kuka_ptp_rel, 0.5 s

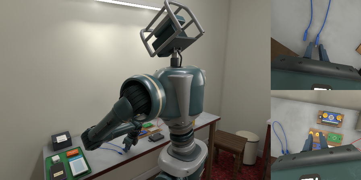R joints 72 55 -82 111 -121 71 50, 504 -222 198, 40 6 -92, 16 -99 1, 22. L joints 47 20 -96 106 -157 88 104, 348 31 21, 37 6 -93, 18 -98 0, 22. Torso joints 494. Base. Camera -310 620 629, 67 -71 -23, -73 -68 -4

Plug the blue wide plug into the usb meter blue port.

L: PTP_REL {A1 -0.48, A2 -0.14, A3 -0.31, A4 -0.95, A5 -0.54, A6 -0.83, A7 0.02}
L: GRIP(0.0)
